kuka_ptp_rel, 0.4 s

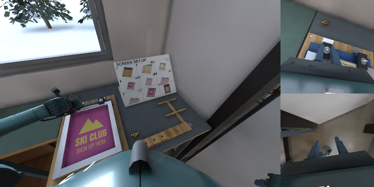R joints 75 132 -125 134 -136 45 71, 120 -489 -9, 16 -19 -97, -77 -64 -1, 50. L joints 35 72 -55 120 -157 70 82, 481 388 69, 64 30 -71, 44 -90 1, 21. Torso joints 373. Base. Head 0 43. Camera 112 0 506, 73 0 -68, 0 -100 0

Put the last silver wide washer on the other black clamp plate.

R: PTP_REL {A1 0.04, A2 -0.05, A3 -0.03, A4 0.01, A5 -0.05, A6 0.07, A7 0.07}
L: PTP_REL {A1 -0.12, A2 -0.09, A3 -0.06, A4 -0.16, A5 -0.17, A6 -0.15, A7 0.05}
L: GRIP(33.0)
